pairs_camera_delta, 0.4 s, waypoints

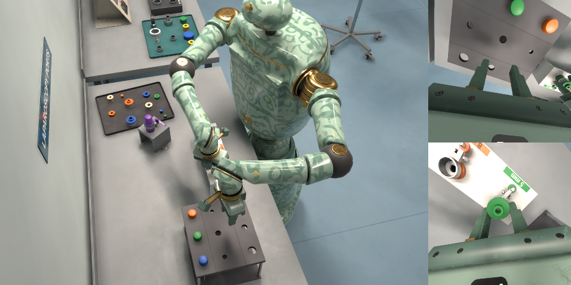R -1 93 1404, 11 52 85, 91 29 -29, 35. L 42 214 1160, 1 65 76, -39 -70 60, 40. Base. Camera 1254, 0 -65 -76

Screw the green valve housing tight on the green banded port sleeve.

R: position x=+0 y=-1 z=-2 rotation rx=-1.0 ry=-0.6 rz=+0.5 grip=+13 | L: position x=-1 y=+0 z=+0 rotation rx=+0.3 ry=+0.2 rz=-0.2 | base forward=+0 left=+0 turn_left=+0.0
